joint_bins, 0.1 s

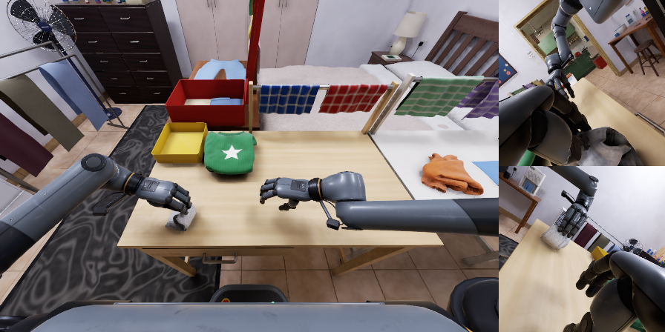R joints 61 89 -101 140 37 1 23, 391 -78 849, 10 35 -93, 30 88 36, 49, tips 17 14 124, 27 80 125, 6 80 125, -16 80 121. L joints -8 67 -2 121 125 -74 -77, 368 213 851, -5 -42 -91, 10 90 -42, 0, tips 17 -45 120, 25 -61 125, 6 -61 126, -13 -52 121. Torso joints 599. Base. Head 0 50. Camera 127 -1 1350, 64 0 -77, 0 -100 0

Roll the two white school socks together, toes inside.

128 128 128 128 128 128 128 131 128 128 128 128 128 128 128 128 128 128 128 128 126 124 131 121 134 123 122 0 128 128 128 128 128 128 128 128 128 128 128 128 128 128 128 128 128 128
